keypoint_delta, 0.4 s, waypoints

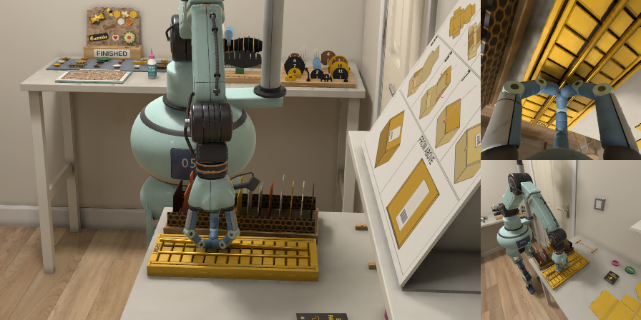R -49 663 1380, 1 100 0, -4 0 -100, 3, tips 0 -12 132, 5 6 132, -6 5 133. Base. Camera 689, 0 33 94, 100 -1 0

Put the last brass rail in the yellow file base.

R505500500497500496498500505t500510494i488490488m513492488
